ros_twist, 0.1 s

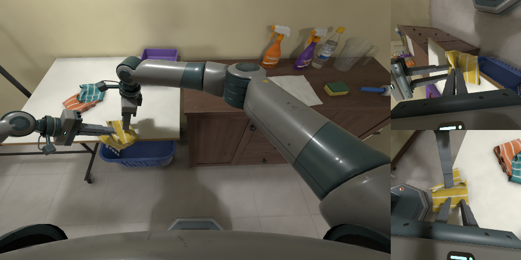R 547 292 865, -10 36 -93, 97 25 0, 30. L 504 343 869, 37 -62 -69, -35 60 -72, 4. Base. Head 0 56. Camera 126 4 1444, 56 0 -83, 0 -100 0

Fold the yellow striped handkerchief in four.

right_twist: {linear: {x: 0.002, y: 0.002, z: -0.027}, angular: {x: 0.00, y: 0.00, z: 0.00}}
right_gripper: {position: 0.030}
left_twist: {linear: {x: 0.000, y: 0.001, z: -0.010}, angular: {x: 0.00, y: 0.00, z: 0.00}}
left_gripper: {position: 0.005}
cmd_vel: {linear: {x: 0.000, y: 0.000}, angular: {z: 0.00}}
head: {pan: 0.00, tilt: 0.00}
